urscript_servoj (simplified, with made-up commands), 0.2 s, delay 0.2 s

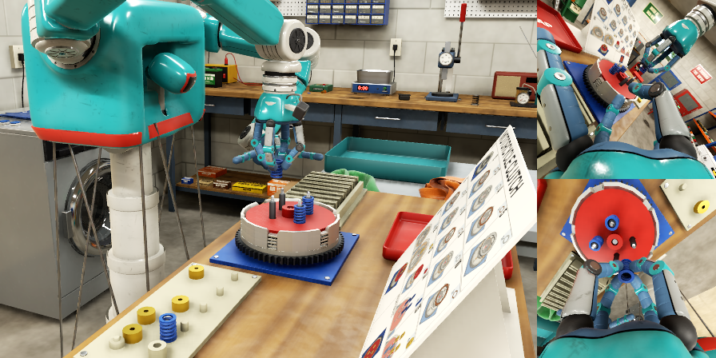R joints 103 58 -105 110 -76 65 71, 427 -212 1016, -1 -1 -100, -99 10 1, 16, tips 0 -15 122, 15 0 122, 0 14 122, -15 0 122. L joints 84 25 -127 113 -55 -72 -39, 388 -43 979, 52 -85 1, 0 2 100, 12, tips 0 13 123, 96 0 109, 0 -13 123, -93 0 111. Torso joints 508. Base. Camera 657 -1074 1242, -26 92 -28, 96 28 2
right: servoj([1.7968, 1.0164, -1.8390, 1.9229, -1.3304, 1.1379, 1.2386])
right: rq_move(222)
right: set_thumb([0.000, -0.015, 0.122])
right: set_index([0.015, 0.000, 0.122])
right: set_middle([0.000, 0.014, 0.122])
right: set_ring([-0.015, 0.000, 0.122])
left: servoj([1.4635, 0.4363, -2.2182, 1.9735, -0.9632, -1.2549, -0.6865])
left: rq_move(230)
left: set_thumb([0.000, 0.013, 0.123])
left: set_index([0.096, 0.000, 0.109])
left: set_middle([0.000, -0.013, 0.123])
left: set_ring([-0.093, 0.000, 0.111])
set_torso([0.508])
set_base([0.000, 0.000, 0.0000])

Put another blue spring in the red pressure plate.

right: servoj([1.7710, 0.9239, -1.8300, 1.8791, -1.3558, 1.1133, 1.2812])
right: rq_move(252)
right: set_thumb([0.000, -0.006, 0.117])
right: set_index([0.000, 0.000, 0.114])
right: set_middle([0.000, 0.000, 0.114])
right: set_ring([0.000, 0.000, 0.114])
left: servoj([1.4635, 0.4372, -2.2188, 1.9737, -0.9649, -1.2549, -0.6854])
left: set_thumb([0.000, 0.012, 0.123])
left: set_ring([-0.096, 0.000, 0.108])
set_base([0.000, 0.000, -0.0003])
